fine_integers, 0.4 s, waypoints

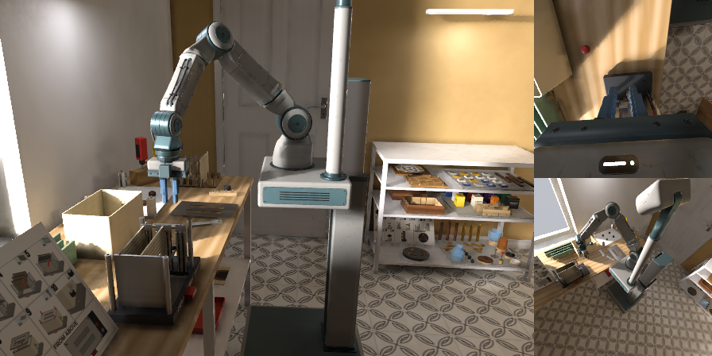R 422 331 201, 1 0 -100, -100 1 -1, 20. Base. Camera 74 1491 623, 5 -96 -29, -100 -6 1
42219,33146,20147,-22075,22284,-37,2016,0,0,0

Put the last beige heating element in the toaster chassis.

43035,18312,19790,-22098,22320,-55,2016,-1,-1,2
